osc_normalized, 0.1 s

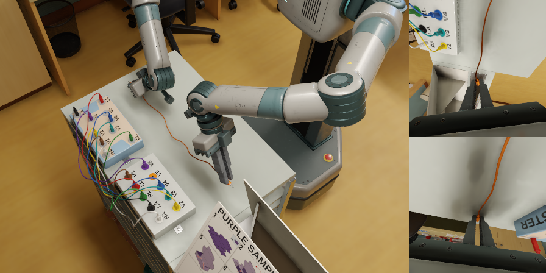R 643 -275 17, 9 -70 -70, 99 13 0, 10. L 653 288 149, 5 47 -88, -95 -26 -19, 11. Base. Camera 1055 734 1241, -33 -45 -83, -81 59 0

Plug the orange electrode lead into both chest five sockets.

[0.001, 0.001, 0.044, 0.016, -0.010, -0.007, 1.00, -0.001, 0.001, 0.009, -0.012, -0.008, 0.007, 1.00, 0.000, 0.000, 0.000]
